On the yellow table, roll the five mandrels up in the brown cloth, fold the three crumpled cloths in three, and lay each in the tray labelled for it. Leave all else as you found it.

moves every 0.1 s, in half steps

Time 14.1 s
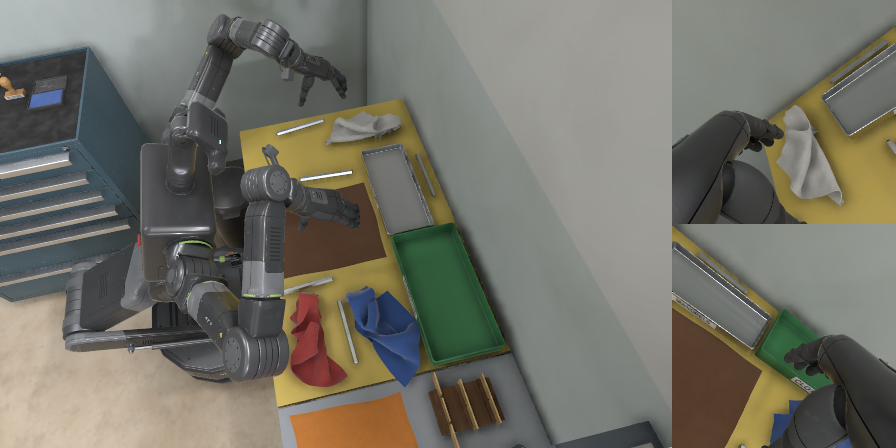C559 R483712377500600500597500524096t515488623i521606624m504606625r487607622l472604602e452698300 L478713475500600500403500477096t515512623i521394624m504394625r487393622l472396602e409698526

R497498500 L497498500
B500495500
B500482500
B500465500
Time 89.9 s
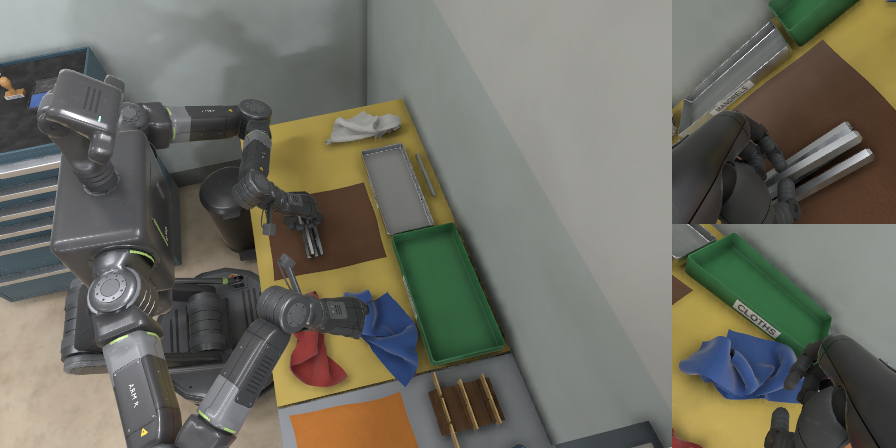C559 R491730324499600500597501524009t517530607i518564608m507543574r490540566l479539559e426690251 L465756398500600499403500475001t518466606i518443608m506455563r490457556l478458551e428725469

L497510500
L499510501
L499508501
L499508501
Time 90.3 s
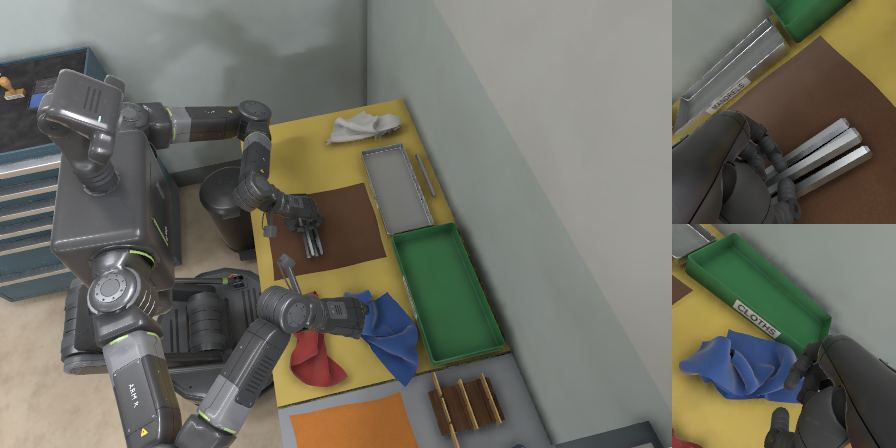C559 R491730324499600500597501524009t517530607i518564608m507543574r490540566l479539559e426690251 L465758398500600500403500475001t518466606i518443608m506455563r490457556l478458551e427726469

L497506500
hold
hold
L499498501
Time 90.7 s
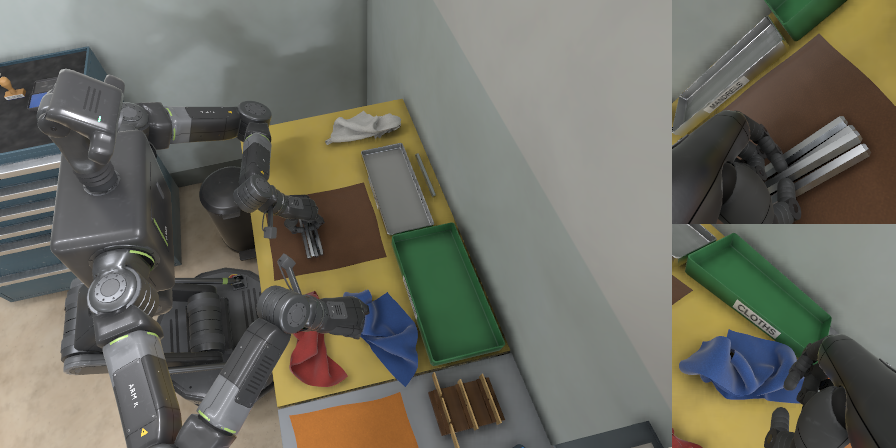C559 R491730324499600500597501524009t517530607i518564608m507543574r490540566l479539559e426690251 L465759398500600500403500475001t518466606i518443608m506455563r490457556l478458551e427727469

hold
Lt500496498i501505497
Lt500499499i500502499
Lt500501500i500499500
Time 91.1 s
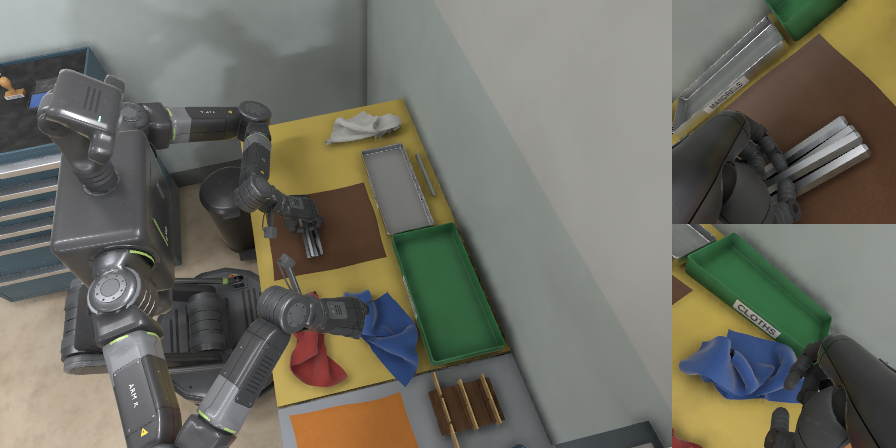C559 R491730324499600500597501524009t517530607i518564608m507543574r490540566l479539559e426690251 L465759398500600499403500475002t518466606i518444608m506455563r490457556l478458551e427727469

Lt500501500i500498500
Lt500503501i500498500
Lt500503501i499497500
Lt500506500i499493500m500501502r500501501l500501501
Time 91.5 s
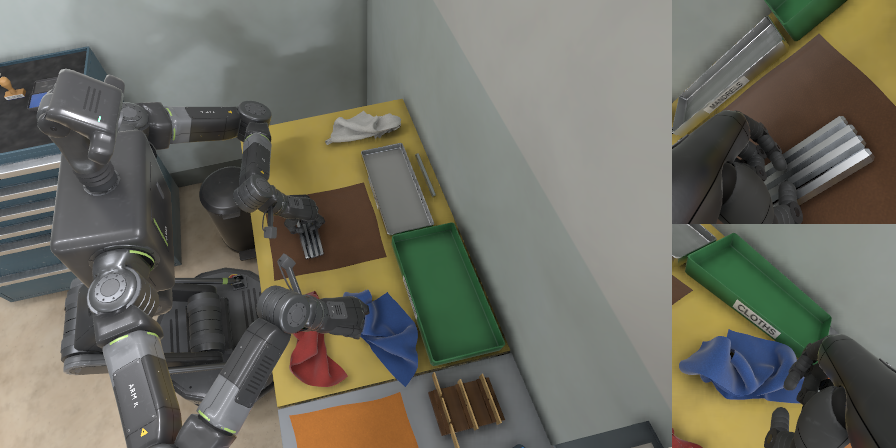C559 R491730324499600500597501524009t517530607i518564608m507543574r490540566l479539559e426690251 L465759398500600499403500475006t517469607i518440608m506455563r490457556l478458551e427727469

L497498500501502499500t500503500m500501505r500503503l500500503
Lt500501499m500500506r500502506l500501504
Li500499499m500500506r500501504l502503504
L499498501m500500506r500500503l501502505
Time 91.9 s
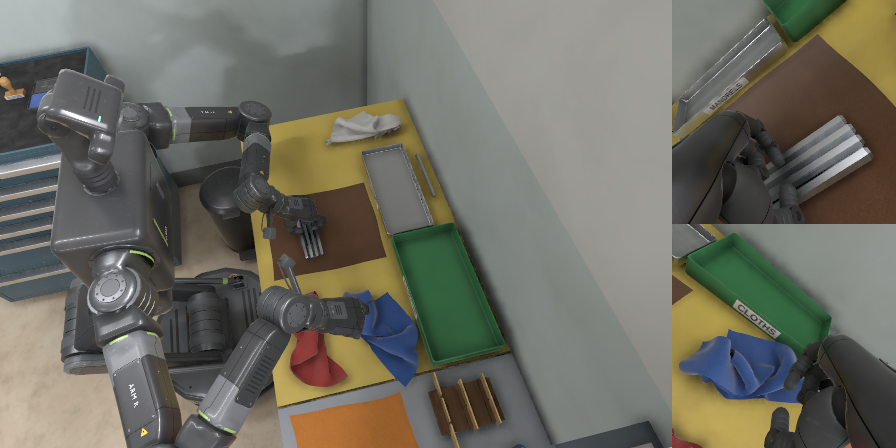C559 R491730324499600500597501524009t517530607i518564608m507543574r490540566l479539559e426690251 L465759398501600500403501476011t518471606i517435608m506455570r490460561l478461555e427727469

Lm500501505r500500502l500500503
Lr500500502l500499503
Lr500500502
Lr500500502
Lr500500502l501501501
Lr500500502
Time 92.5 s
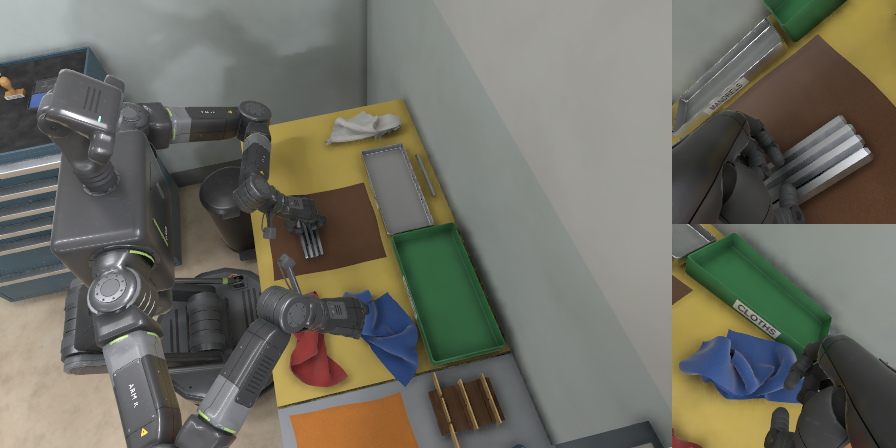C559 R491730324499600500597501524009t517530607i518564608m507543574r490540566l479539559e426690251 L465759398501600500403501476010t518471606i518435607m506456574r490460565l479461560e427727469

hold
L497488503
L497472503
L499454504499498501500e516470502
L499442507e523450506
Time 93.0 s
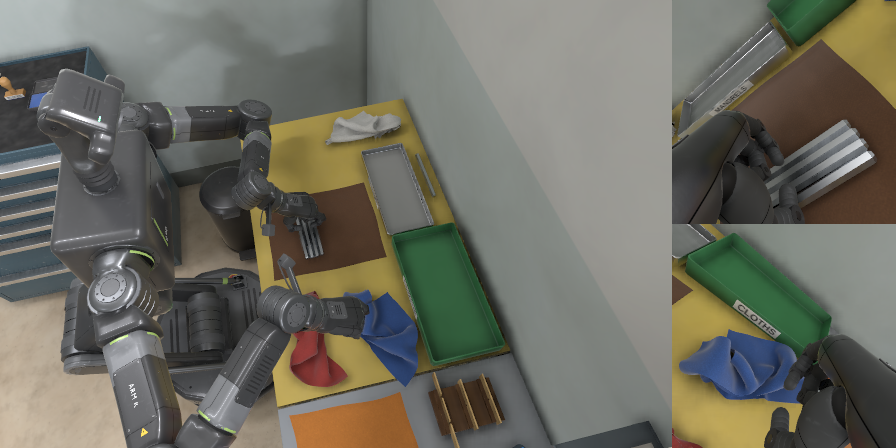C559 R491730324499600500597501524009t517530607i518564608m507543574r490540566l479539559e426690251 L465756398501600500403501476010t518471606i518435607m506456574r490460566l479461560e428725469

L503436517e520430520
L507440533500500503500e511418537
L514448551497502506500e495412552
L521456569497502508500e478430566
